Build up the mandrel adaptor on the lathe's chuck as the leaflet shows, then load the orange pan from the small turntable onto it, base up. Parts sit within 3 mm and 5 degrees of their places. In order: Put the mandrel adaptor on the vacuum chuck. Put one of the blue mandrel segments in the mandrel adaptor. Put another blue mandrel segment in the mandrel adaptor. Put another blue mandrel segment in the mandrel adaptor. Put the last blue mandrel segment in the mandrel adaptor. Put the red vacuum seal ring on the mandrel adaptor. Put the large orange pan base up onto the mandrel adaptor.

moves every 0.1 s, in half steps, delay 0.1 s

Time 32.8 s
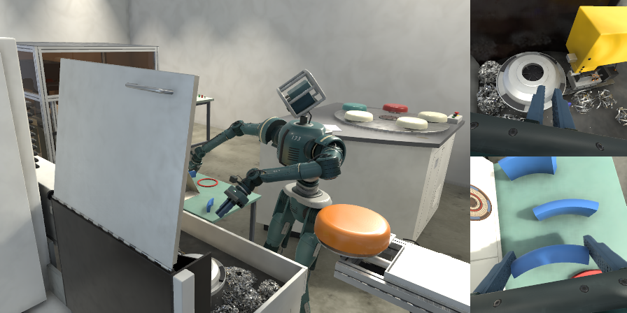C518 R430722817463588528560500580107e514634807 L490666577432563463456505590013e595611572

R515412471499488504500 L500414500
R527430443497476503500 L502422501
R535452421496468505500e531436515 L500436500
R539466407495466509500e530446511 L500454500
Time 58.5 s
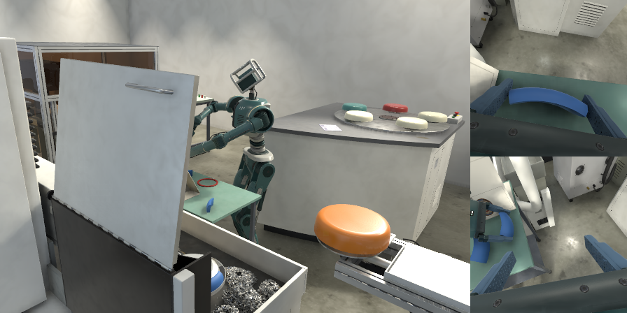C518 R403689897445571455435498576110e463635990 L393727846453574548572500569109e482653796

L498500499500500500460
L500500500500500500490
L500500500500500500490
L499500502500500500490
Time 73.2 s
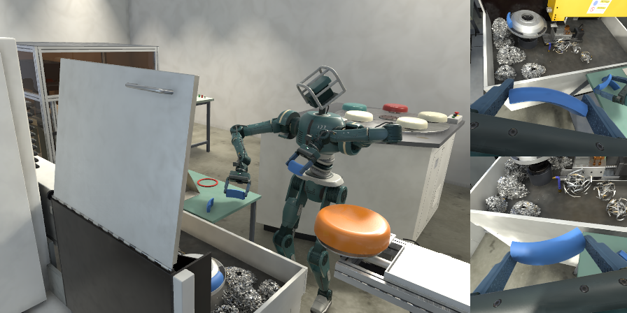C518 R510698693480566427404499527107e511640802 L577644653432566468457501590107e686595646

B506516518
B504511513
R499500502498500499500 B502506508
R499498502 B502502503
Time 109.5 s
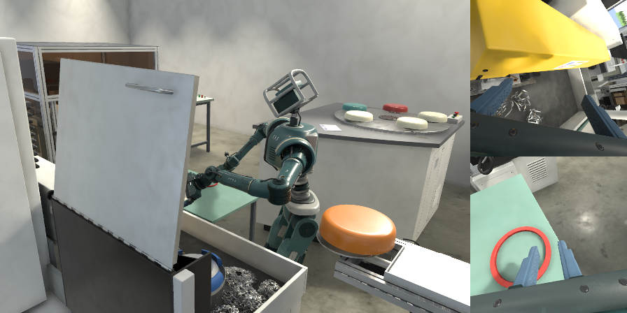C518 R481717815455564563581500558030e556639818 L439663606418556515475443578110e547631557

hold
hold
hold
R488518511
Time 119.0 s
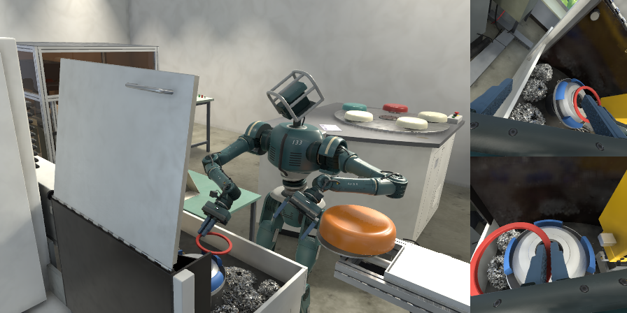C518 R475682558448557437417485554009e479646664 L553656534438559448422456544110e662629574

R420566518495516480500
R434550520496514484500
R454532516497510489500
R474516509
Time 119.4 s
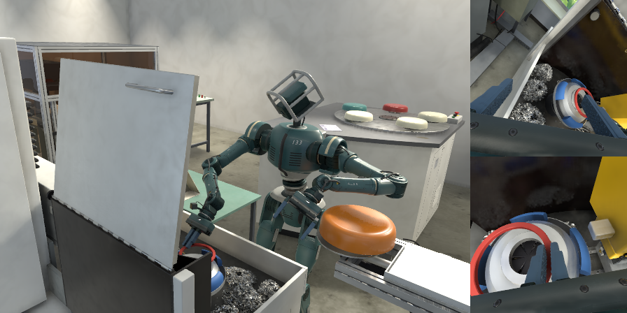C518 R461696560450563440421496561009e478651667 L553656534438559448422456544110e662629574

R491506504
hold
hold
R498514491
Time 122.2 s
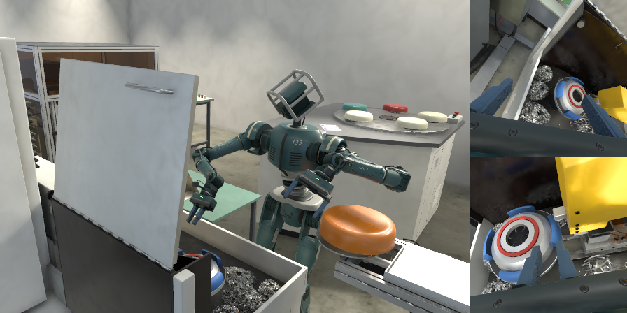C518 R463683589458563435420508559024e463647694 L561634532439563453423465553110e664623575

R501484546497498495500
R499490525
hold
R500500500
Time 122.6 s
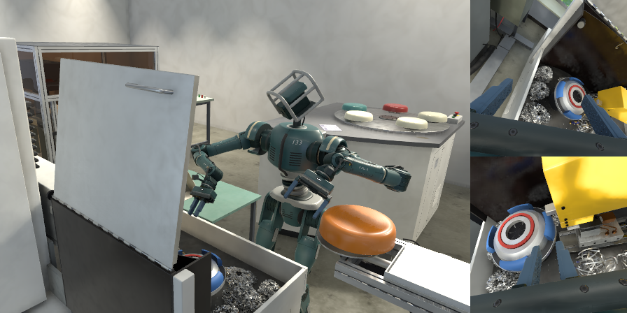C518 R463681598460563433420511558024e460645706 L561634531439563452423465553110e664623575

hold
B499500501
B492502509
B480504524
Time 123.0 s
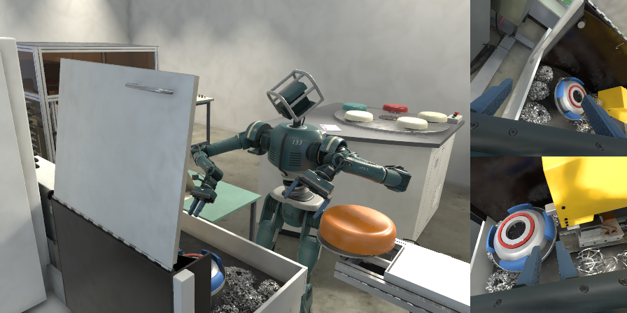C518 R463681598460563434420511558024e460645706 L561634531439563452423465553110e665623576

R504498501498500499500 B465506542
R505494504 B453507556
R503496505500500500500 B446508565
B444508568
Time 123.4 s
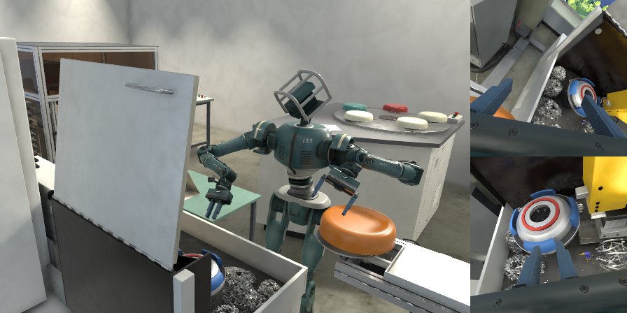C518 R487681593470563429413512547024e468645701 L594634540446563445416465542110e686623593

B446508565
B454507556
R498502499 B465506543
B479504526
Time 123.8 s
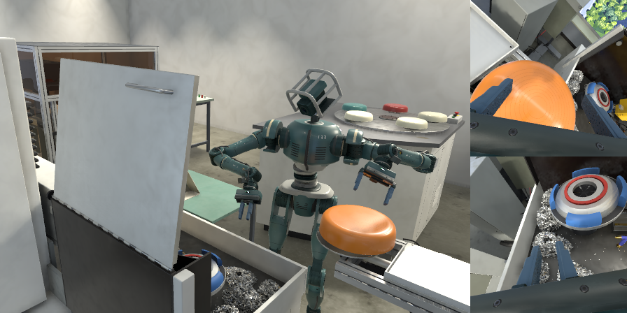C518 R522680592483563424406511531024e484645694 L636634559456563436410465527110e718623629

hold
hold
hold
hold
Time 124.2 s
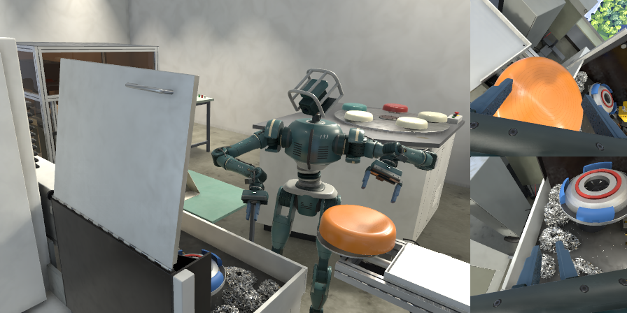C518 R527681592485563424405511528024e488645693 L642634563458563435409465524110e724623639

hold
hold
hold
hold
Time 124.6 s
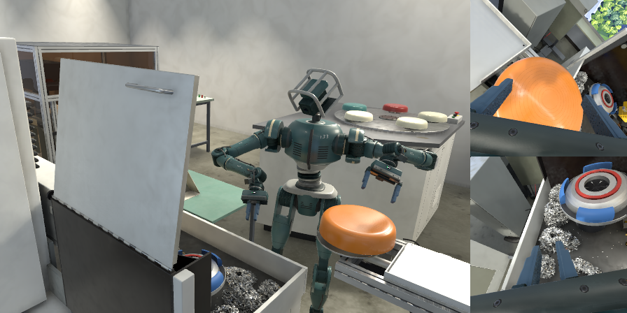C518 R527681592485563424405512528024e488645693 L642634562458563435409465524110e724623638

hold
R524486497504496493540 L514510489501498502500
R552472494510490486540 L529524477503496503500
R579456492514488481540 L545540465507494506500
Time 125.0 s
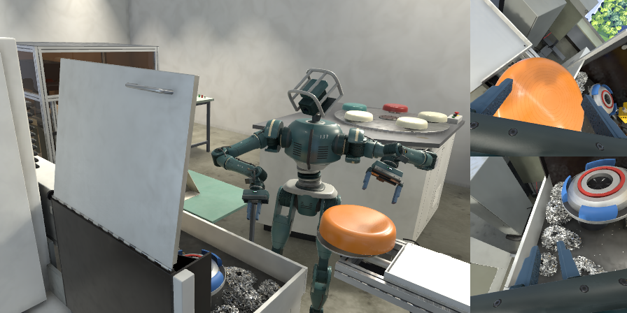C518 R528680592487565425405513527027e488645692 L642635562458563435410465524110e725623639

R596450490515488477540 L553550459506492508500
R605446489514492475540 L549558460505492510500
R607448489513496477540 L539558466505494510500
R607452489510502480540 L524550474506496508500
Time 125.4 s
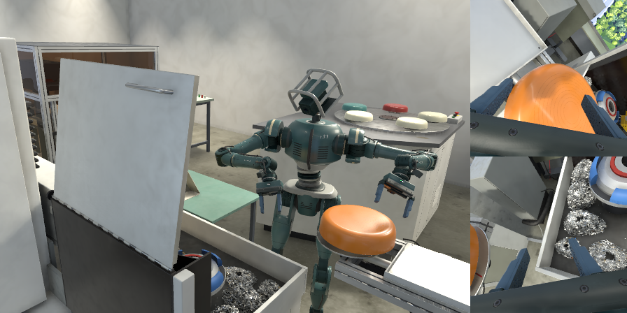C518 R547670590504572431406525522063e493641682 L652645554458564435411459517110e727625642

R608456487505506483538 L511538482505496506500
R608462486500508485500 L504520493
R609464484495510488500 L501508498
R611468482488512492500
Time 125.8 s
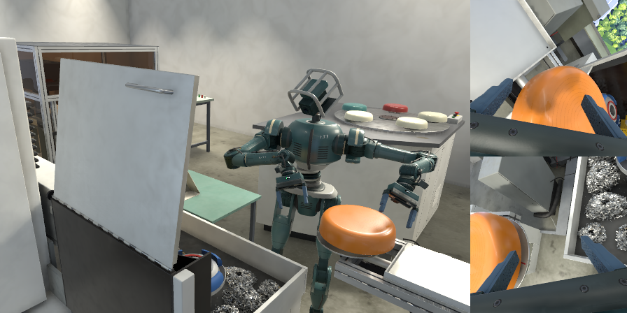C518 R573660587511574434411537527104e505638668 L656653550457564436412454514110e727626643

R609472482483512495500
R607478481478510498500
R599484481473506500500
R580488484474504503500
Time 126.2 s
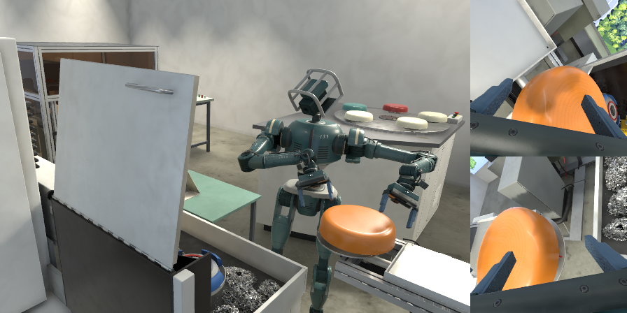C518 R595654583508564424415544528110e522637656 L656653550457564436412454514110e727626643

R557490489480502503500
R529494494489500501500
hold
hold
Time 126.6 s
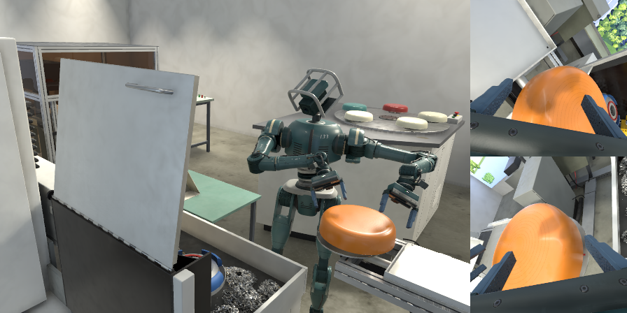C518 R606652581506555417414546524110e533637652 L656653550457564436412454514110e727626643

hold
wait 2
R500502500
R498502499
hold
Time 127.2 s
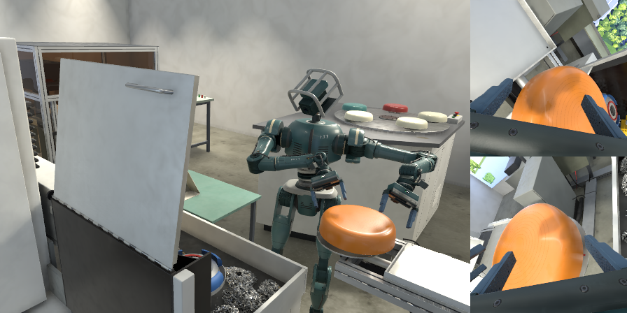C518 R606653581506555417414546524110e532638652 L655653550457564436412454514110e727626643

hold
hold
R499516483 L487516488499500502500
R497530466499500502500 L472532475
R498542458 L463544469499500502500
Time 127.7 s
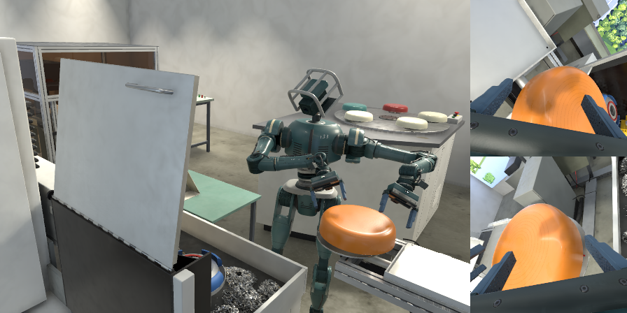C518 R605653581506555417414546524110e532638652 L655653550457564436412454514110e727626642

R502540459498500501500 L463544470
R510532474 L469536485
R517520486 L473524499
R517512492 L481514507
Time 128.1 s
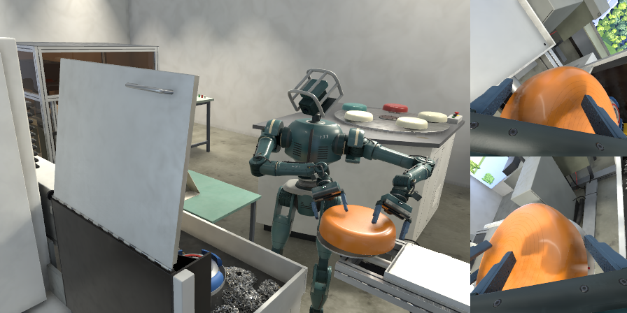C518 R606662572505554416414545524110e536641652 L647663544456563436413453514110e721630635

R517504492 L483508510
R519504491 L483508510500500500500
R524504490 L476508512
R526504491
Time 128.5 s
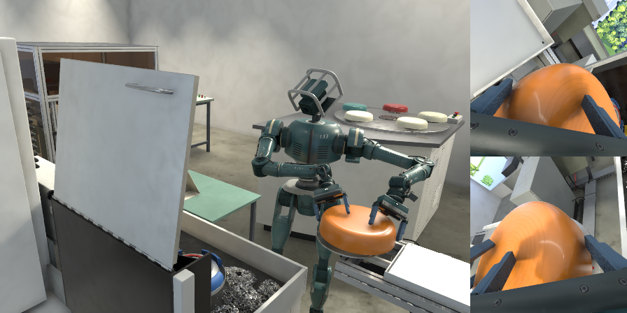C518 R607663571503554416414545526110e538641651 L645663544457562434412454513110e721631635

R527504493
L474510509
hold
R528502496 L474508509
R528488496 L474494509
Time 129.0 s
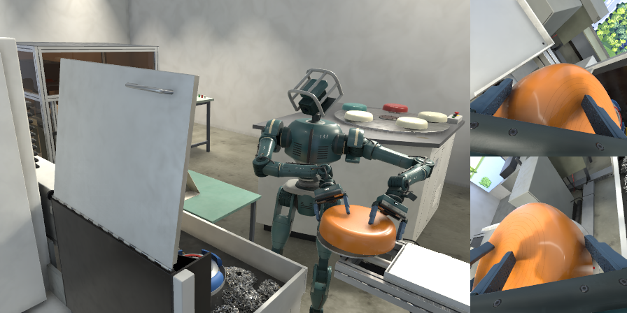C518 R607663570502554416415545527110e539641651 L645663545458561433412454513110e721631635

R526470495 L474476509
R526446495 L474452509
R525426501497492497500 L474430511
R524418503 L473418513
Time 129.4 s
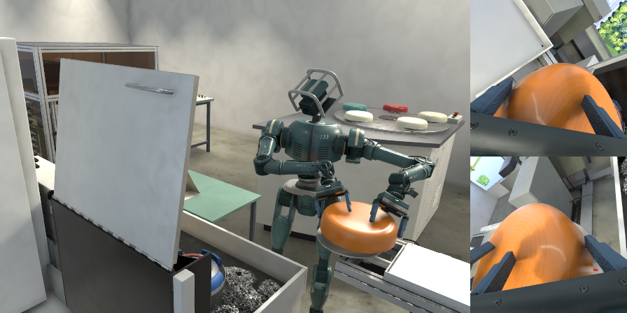C518 R607659569501556417414543528110e540638650 L646660544459563434411456512110e721630635

R524416503 L473416513e491474487
R520414504 L469416514
R512420510 L463420520
R494436521 L445436532
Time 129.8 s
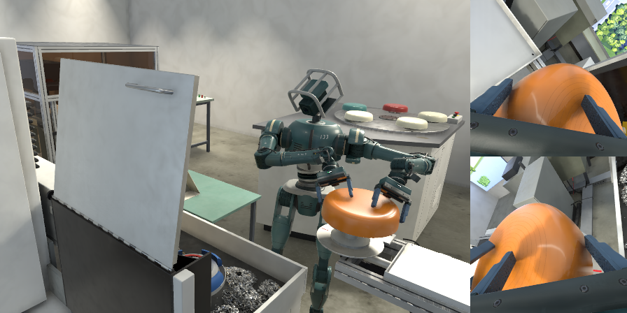C518 R607644570501556417414542528110e541630649 L645645544460563434411456512110e720626633

R475456535 L426456545
R466472540 L416472553
R464478539 L416478553
R473482536 L423482549
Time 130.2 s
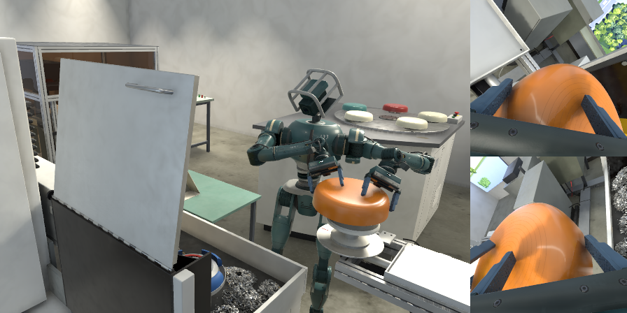C518 R597635577500556417414542528110e532627651 L635636551460563434411456512110e717624630

R484484527 L436486542
R502488515 L454488530
hold
hold
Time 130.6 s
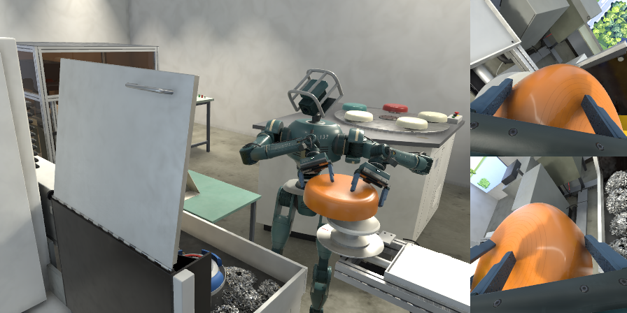C518 R590634582500556417414542528110e524627654 L628635556460563434411456512110e713624627

hold
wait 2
R523492498 B501500499
B502500497
B503499494
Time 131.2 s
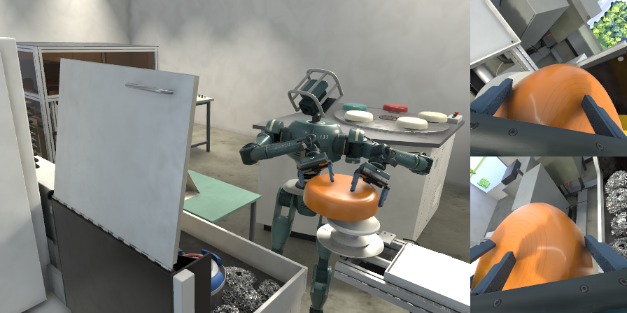C518 R590634582500556417414542528110e524627654 L628635556460563434411456513110e713624627

B504499492
B506499490
B507499488
B507499486
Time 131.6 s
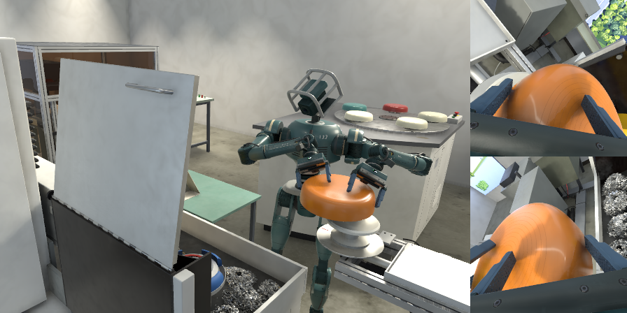C518 R587634581499556417414542530110e521627654 L625635554459563434411456514110e710624623

B508499485
B509499484
B509499483
B509498483
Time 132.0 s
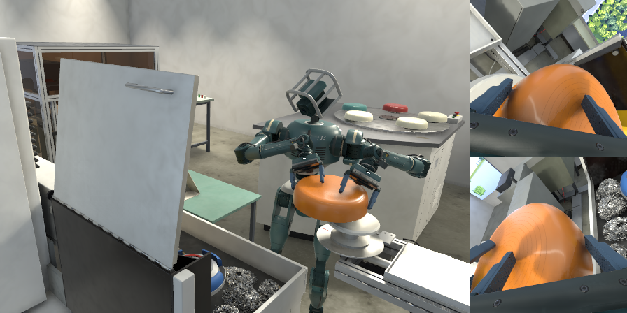C518 R579634579495556418416542534110e517627655 L615635551455563436412456518110e705624616

B509498483
B510498483
B509499483
B509499483
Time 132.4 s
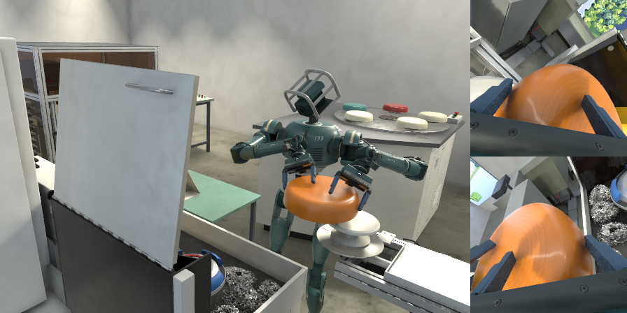C518 R571634578491556418417542537110e512627657 L606635548453563439413456522110e697624608

B508499485
B508499487
B507499488
B505499490
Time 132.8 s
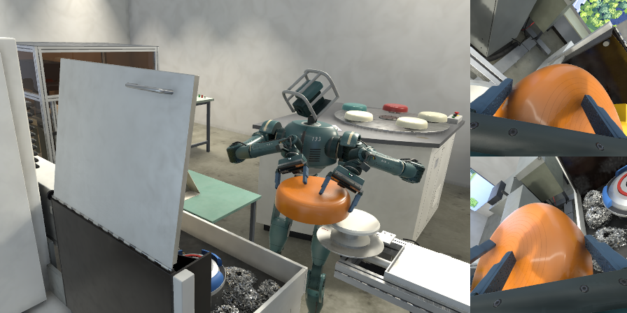C518 R562634577487556418419542542110e508627658 L595635545450563441414456527110e691624601

B504499492
B503500494
hold
B501500498
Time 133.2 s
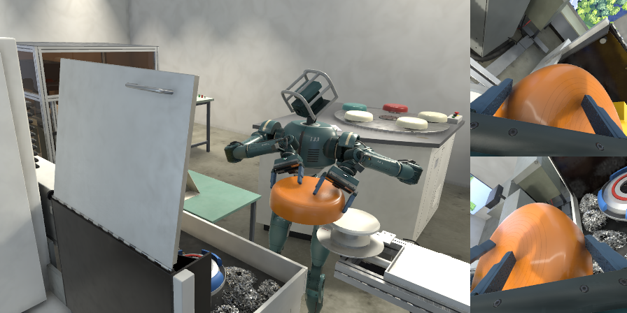C518 R558634576485556419420542544110e505627659 L590635544448563442415456529110e687624598

B501499498
B502499496
B504500493
B506500490
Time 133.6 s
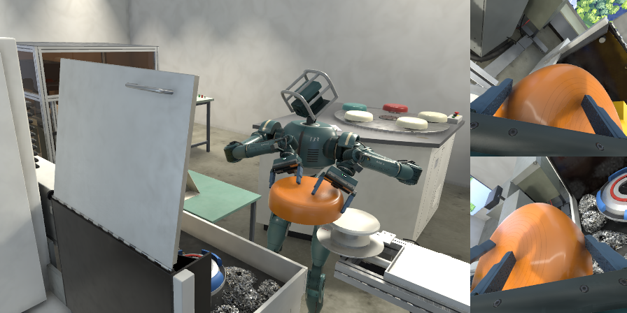C518 R557634576484556419420542544110e505627660 L589635543448563443415456529110e686624597

B507499488
B507498486
B508498485
B509499484
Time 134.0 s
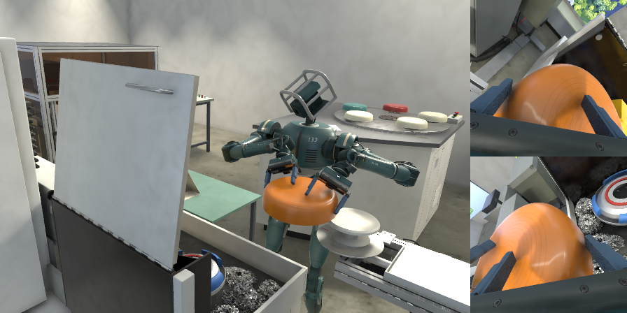C518 R550634576482556420422542547110e502627661 L581635542446563445416456532110e680624592

B510499483
B509499482
B509498483
B509499484
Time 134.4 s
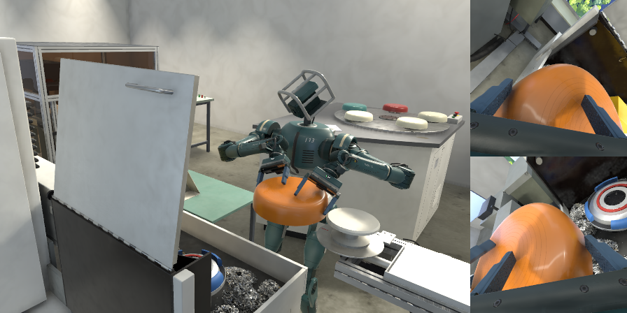C518 R542634576478556421424542551110e497627663 L571635540443563447418456536110e672624585

B508499485
B507499487
B506499489
B505499491
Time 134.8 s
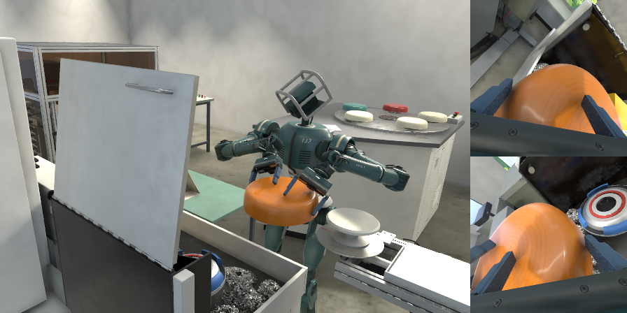C518 R534634576474556422427542554110e493627665 L562635539441563450419456540110e665624580

B504499493
B502500496
hold
B501500498
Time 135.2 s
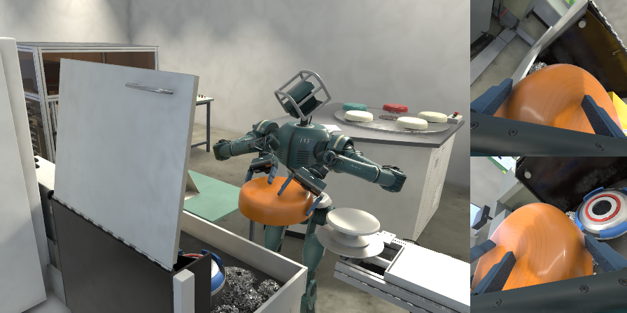C518 R530634576473556422428542556110e491627666 L557635539440563451420456542110e661624577

B503499496
B504499492
B505499490
B507499488
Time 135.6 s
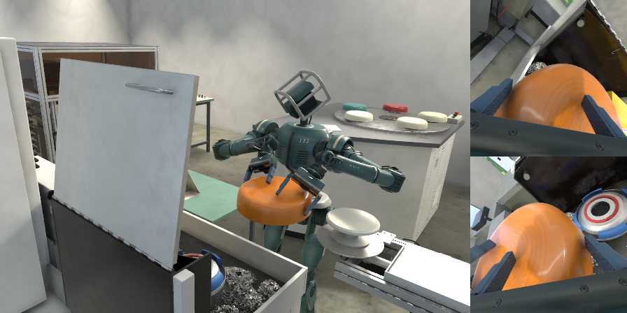C518 R528634576472556422429542556110e490627667 L554635539439563452421456543110e659624576

B508499486
B508499484
B509499483
B509499483
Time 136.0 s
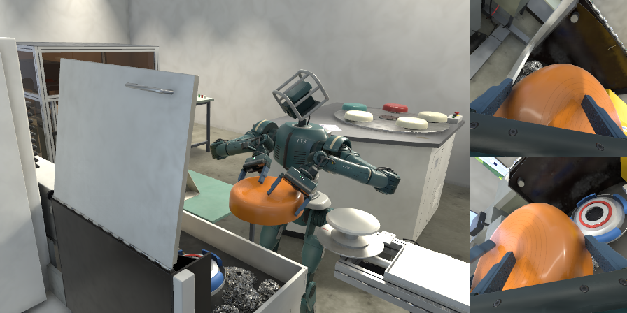C518 R521634577469556424431542559110e487627669 L546635538437563454423456546110e652624571

B510498483
B509498484
B509499484
B508499485
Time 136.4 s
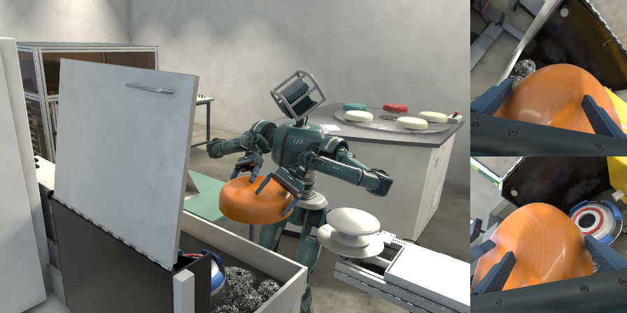C518 R512634578465556425434542563110e483627672 L535635538435563457425456550110e642624566

B507499487
B506499489
B504499491
B503499494
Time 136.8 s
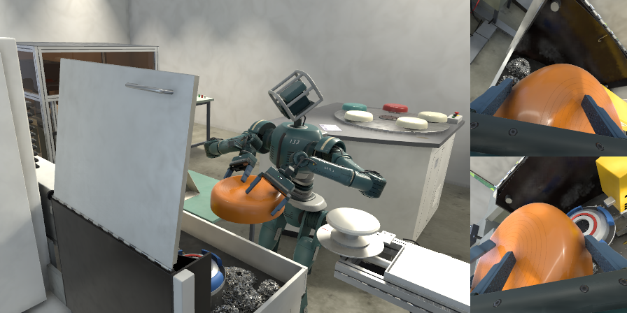C518 R505634580462556427437542565110e479627674 L526635539434563460427456553110e635624562

hold
B503500496
B506500488
B510499482
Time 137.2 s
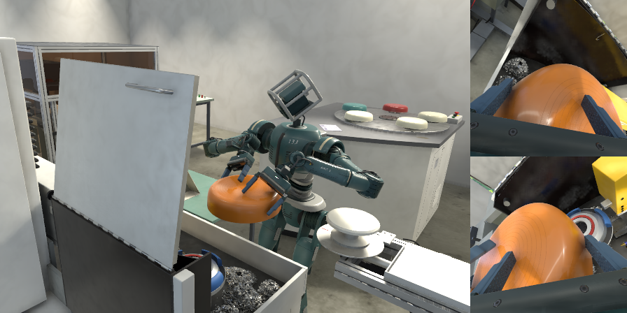C518 R503634581461556427437542566110e478627675 L523635539433563461428456554110e632624561

B508499485
hold
hold
hold
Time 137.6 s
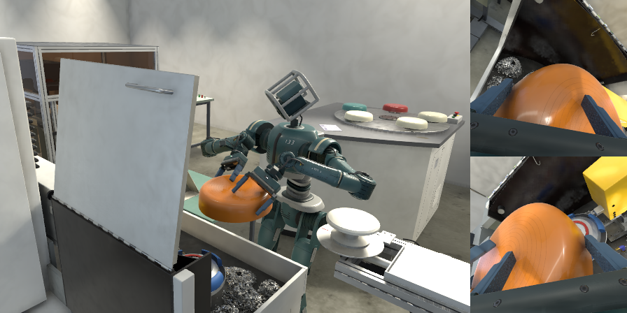C518 R495634582458557429440542568110e475627678 L514635540432563464430457556110e625624558

hold
hold
hold
hold
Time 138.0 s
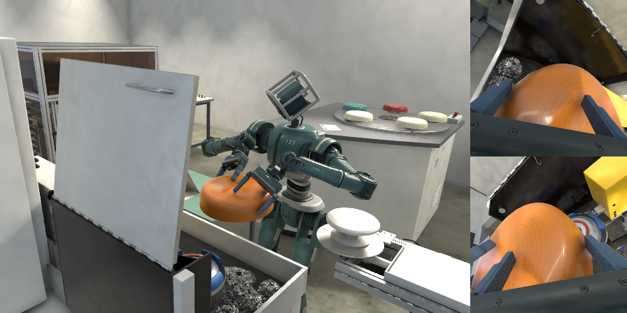C518 R496634582458556429440542568110e476627678 L515635540432563463430456556110e625624558

hold
hold
hold
Re503504497 Le500480500
Le501464502
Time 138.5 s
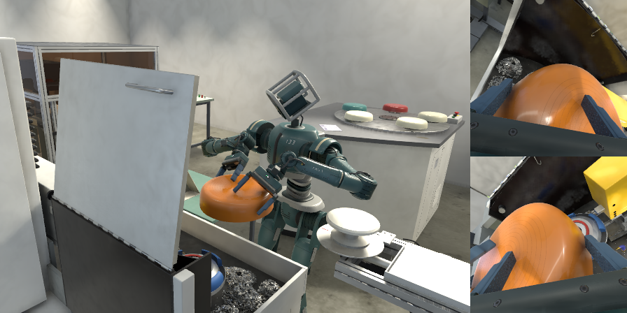C518 R496634582458556429440542568110e476627678 L516635540432563464430456556110e625624558

L486490525e501462502
Le501468502
Le503468503
Le501462504
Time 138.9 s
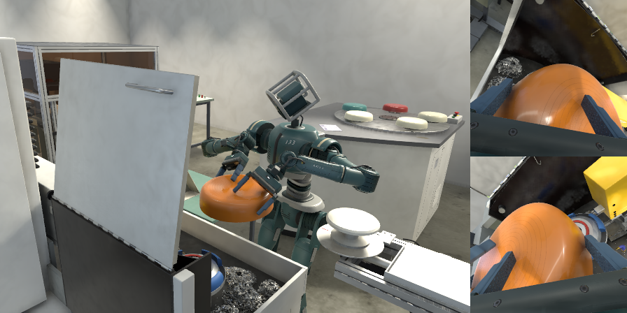C518 R496634582458556429440542568110e476628678 L515635540432563463430456556110e627617559

Le503464505
Le503468505
hold
hold
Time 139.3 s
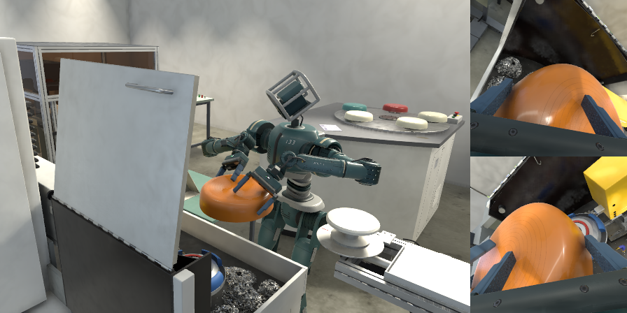C518 R496634582458556429440541568110e476628678 L516635540432563464430456556110e628610560

hold
R516516496492490498500 L484514535507504506500
R511542505492490500500 L479542544508504509500e492506498
R507568512494490500500 L476570553508502509500
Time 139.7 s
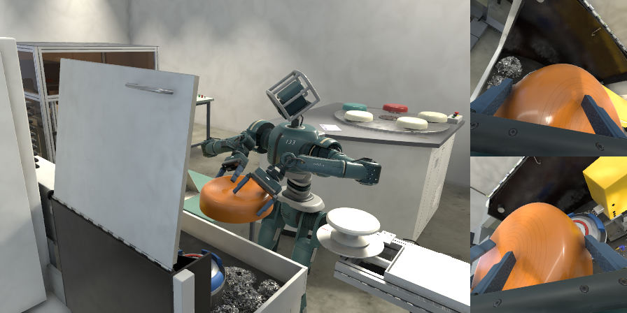C518 R496637583458556429439541568110e475628679 L515638541431563464430456556110e628610560

R506578516494490500500 L475580557507502510500
R505588520494488500500 L476588560507502510500
R505586520493488502500 L475588559507502510500
R504586522495488503500 L474590561
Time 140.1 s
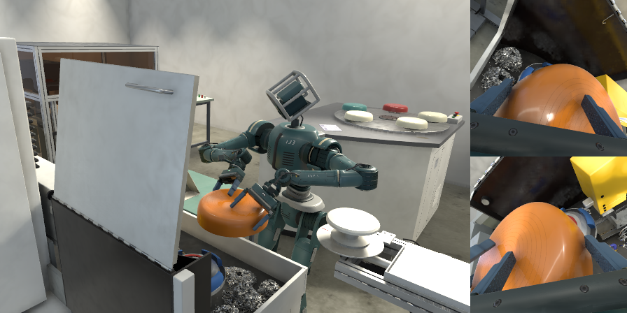C518 R493655589458555428437539567110e472638687 L513657548430561463430453554110e626615559

R504588522 L476590562508502509500
R505584520496490501500 L476586560507502510500
R507580519496490501500 L477580558
R509564513496490501500 L479564552508504509500
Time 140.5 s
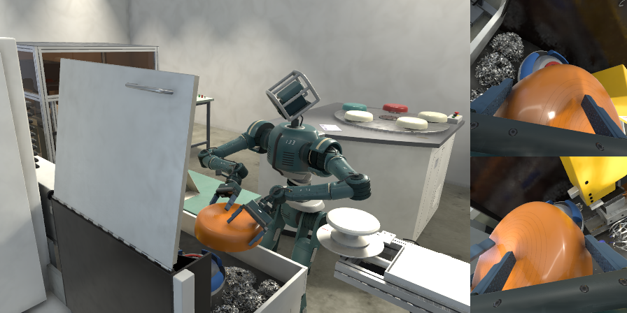C518 R490672595458555428435537566110e470648697 L511675554429559462431451553110e621624557

R510546507 L481546544e473528500
R515520498494490498500 L484520535507504506500e479512500
hold
hold
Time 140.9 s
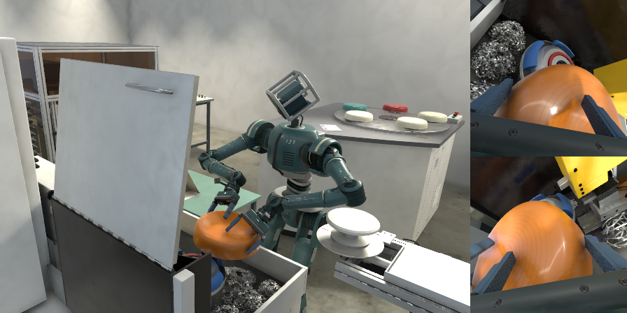C518 R488683600458555428433535566110e470653703 L509687559428558462431449552110e617630557

hold
R504490464 L473492500507506506500
R488490440497494497500 L457494477508506507500
R474490417499494498500 L442498456511506505500
R467490407499492498500 L435500444513504506500
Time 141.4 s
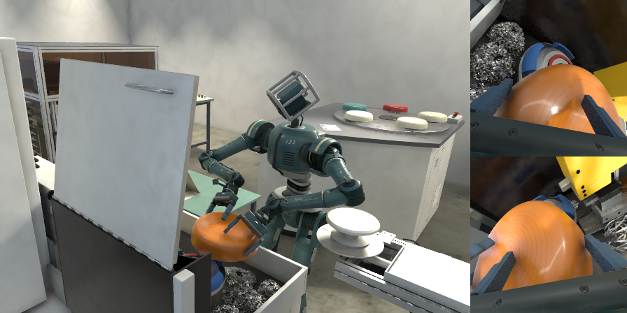C518 R486684595458556429433534566110e471652700 L506688554428558463432448551110e615630557

R462490402499492498500 L430500438512504508500
R463490404501494498500 L430498440512506508500
R467492407 L433498445
R470496416496494499500 L437498453508504507500
